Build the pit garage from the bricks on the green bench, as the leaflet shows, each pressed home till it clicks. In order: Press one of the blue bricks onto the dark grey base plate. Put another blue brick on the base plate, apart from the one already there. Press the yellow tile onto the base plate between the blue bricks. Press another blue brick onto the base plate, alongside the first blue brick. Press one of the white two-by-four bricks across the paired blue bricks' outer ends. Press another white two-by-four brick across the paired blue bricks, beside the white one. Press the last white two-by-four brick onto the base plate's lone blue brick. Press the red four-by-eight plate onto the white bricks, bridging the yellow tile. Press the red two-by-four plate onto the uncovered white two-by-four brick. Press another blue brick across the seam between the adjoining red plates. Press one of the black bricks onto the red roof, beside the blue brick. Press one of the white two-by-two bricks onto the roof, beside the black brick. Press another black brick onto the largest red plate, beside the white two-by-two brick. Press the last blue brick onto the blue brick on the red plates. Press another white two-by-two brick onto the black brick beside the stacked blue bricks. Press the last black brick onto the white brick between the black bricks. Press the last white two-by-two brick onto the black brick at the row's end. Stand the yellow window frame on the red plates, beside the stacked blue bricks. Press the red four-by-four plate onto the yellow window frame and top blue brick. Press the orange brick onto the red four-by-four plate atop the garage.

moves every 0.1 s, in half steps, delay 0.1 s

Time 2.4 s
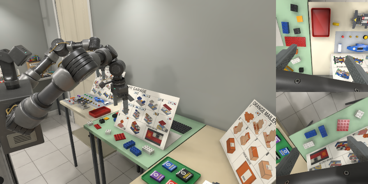C520 R472607477500600500448500586110e444537422 L424598603500600500448500586110e364535583

hold
R500496500 L500496500
R500488500e500488500 L500488500e500490500
R500478500e500478500 L500478500e500476502
R498466500e500466498 L498468500e499466504
R498458500e500460500 L498458500e500460498
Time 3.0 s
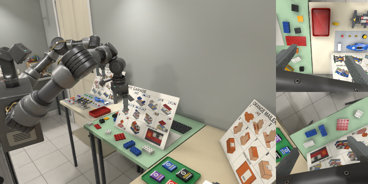C520 R472602477500600500448500586110e444532422 L424593603500600500448500586110e364531583

R498448500e498454502 L500448500e504454493
R500448500e498452502 L500446500e504454491
R500450500e498452502 L500450500e501454494
R500456500e500456502 L500456500e500456498
R500456500e500458500 L500458500e500458500
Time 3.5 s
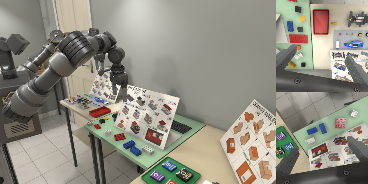C520 R472589477500600500448500586110e443520422 L424580603500600500448500586110e365519581

R500456500e500458500 L500456500e500458500
R500460500e500458500 L500458500e500458502
R500460500e500458500 L500458500e500458502
R500458500e500458500 L500458500e500458500
R500456500e500458500 L500458500e500458500
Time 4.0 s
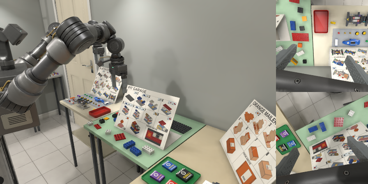C520 R472578477500600500448500586110e443508422 L424569603500600500448500586110e365507581

R498456500e500458500 L500458500e500458500
R498458500e500458500 L500458500e500458502
R500458500e500458500 L498456500e500458500
R500460500e500458500 L498460500e500458502
R500460500e500458500 L500460500e500458500
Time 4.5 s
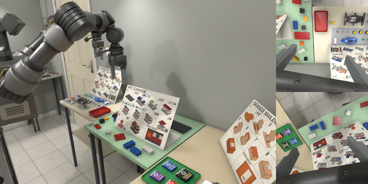C520 R472566477500600500448500586110e443497422 L424557603500600500448500586110e365496582

R500458500e500458500 L500458500e500458500
R500458500e502460500 L500458500e500458502
R500464500e504462499 L500464500e496460509
R500476500e505470497 L500476500e496466511
R498488502e502484498 L500488502e496482507
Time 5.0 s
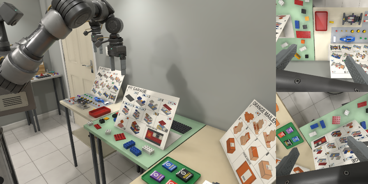C520 R472557477500600500448500586110e444487422 L424548603500600500448500586110e364485583

hold
L500500500
hold
R500498498
hold
B500500497
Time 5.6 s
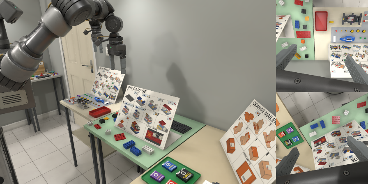C520 R472557477500600500448500586110e444486422 L424548603500600500448500586110e364485583

B500500489
R500500500 B500500478
R501500496 L501498496 B500500468
L503498492 B500500458
B500500449
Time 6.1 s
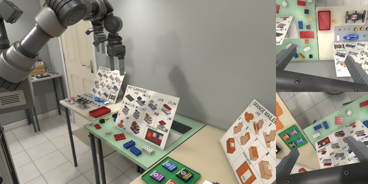C520 R472556466500600500455500589110e438486410 L433548595500600500455500589110e374485579

B500500441
R498500498 B500500435
B500500430
R498498498 L500498498 B500500425
B500500423
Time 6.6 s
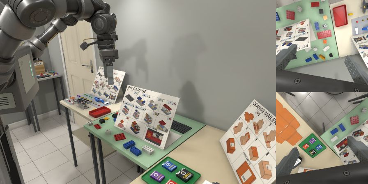C520 R464557430500600500478500598110e417487383 L459548564500600500478500597110e398485562

B500500422
B500500422
B500500423
B500500427
B500500433
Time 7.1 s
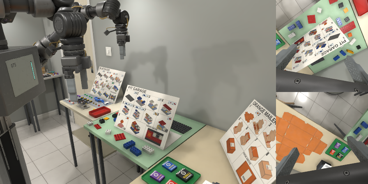C520 R444557390500600500507500600110e386487360 L478548520500600500507500600110e419485536

B500500439
L499500503 B500500447
B500500455
L500500504 B500500463
R502500503 B500500475
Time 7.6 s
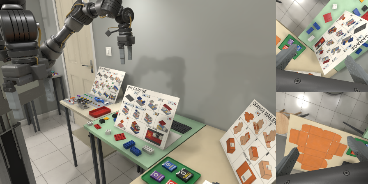C520 R422556367500600500528500596110e362487350 L483548487500600500528500596110e428485517

L501500504 B500500485
R504500505 L500500507 B501500495
B507500499
B516500501
B526500501
